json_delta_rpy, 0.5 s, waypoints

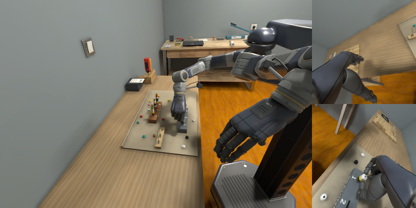R 473 -154 867, -2 2 -100, 35 94 1, 11, tips 18 28 106, 18 66 108, 7 43 71, -10 41 63, -22 40 56. L 442 229 1088, 0 0 -100, -100 0 0, 96, tips 15 12 123, 21 -106 124, 4 -106 125, -13 -107 122, -28 -104 102. Base. Camera 669 457 1402, -9 -83 -55, -98 15 -8

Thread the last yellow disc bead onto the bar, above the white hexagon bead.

{"right": {"position": {"x": 0.3, "y": -0.2, "z": 10.3}, "rotation": {"roll": -0.4, "pitch": -0.8, "yaw": -0.1}, "thumb": {"thumb_x": 0.0, "thumb_y": 0.0, "thumb_z": 0.3}, "index": {"index_x": -0.5, "index_y": 0.7, "index_z": 0.0}, "middle": {"middle_x": 0.0, "middle_y": 0.0, "middle_z": 3.7}, "ring": {"ring_x": 0.0, "ring_y": -0.9, "ring_z": 2.4}, "little": {"little_x": 0.9, "little_y": -1.1, "little_z": 3.5}}, "left": {"position": {"x": 0.5, "y": 0.6, "z": -0.5}}, "base": {"forward": 0.1, "left": -0.1, "turn_left": 0.0}}
